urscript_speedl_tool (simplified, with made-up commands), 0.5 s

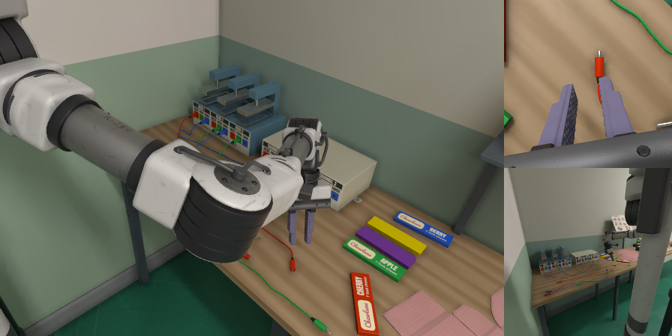R 139 561 543, 6 94 -34, -99 1 -16, 23. Base. Camera 631, 4 58 82, 100 -6 0

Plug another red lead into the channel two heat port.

speedl(in_tool([0.022, 0.020, 0.023, -0.14, 0.00, 0.39]), a=5)
rq_move(201)
set_base([0.000, 0.000, 0.000])
